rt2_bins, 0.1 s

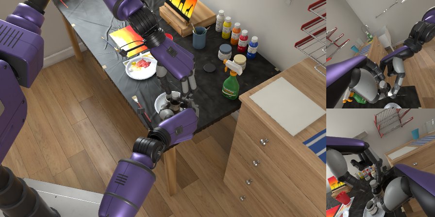R 673 461 198, -33 82 -48, 93 38 1, 38, tips 27 49 217, 41 114 219, 12 114 219, -17 75 98, -39 73 89. L 671 466 271, 0 -2 -100, -95 33 -1, 37, tips 26 -50 218, 41 -113 219, 11 -114 219, -17 -71 115, -37 -68 104. Camera 865 -407 1339, -17 58 -80, 97 22 -5

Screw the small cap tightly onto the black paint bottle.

0 128 128 128 128 128 128 219 128 128 128 128 128 128 128 128 128 128 128 128 128 128 128 127 128 127 127 128 145 199 128 128 128 128 128 128 128 128 128 128 128 128 128 128 128
